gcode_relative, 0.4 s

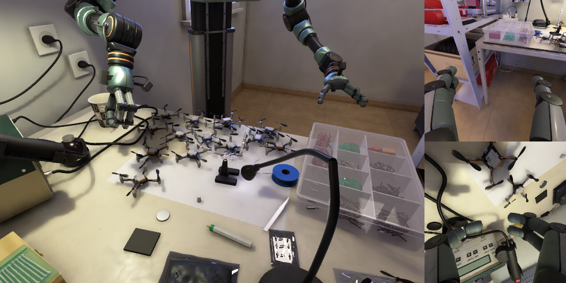R 459 -480 843, 45 -27 -85, 87 35 35, 38, tips 0 -28 129, 12 27 130, -12 27 130. L 438 297 775, 82 -47 -33, -50 -87 -3, 126, tips 0 75 145, 12 -74 147, -12 -74 147. Camera 1019 -450 1134, -78 31 -55, 37 93 -1

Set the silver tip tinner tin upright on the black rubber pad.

T1 G91 G1 X-31.4 Y-51.1 Z-12.3 A6.7 B13.1 C-6.6 S38.6
